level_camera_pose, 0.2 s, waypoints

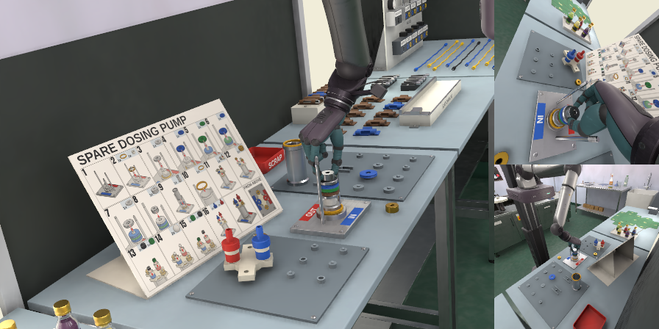R 110 458 1218, 0 100 0, -84 0 -54, 13, tips 14 26 124, 15 64 125, 7 45 63, -10 41 57, -22 41 52. Base. Camera 1369, -4 32 95, 99 13 0
R527614554500600500416500446013t500500500i500500500m500500500r500500500l500500500 B500500500

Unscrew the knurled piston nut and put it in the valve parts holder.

R528614554499600502409500459015t501497500i500500499m500500501r500500501
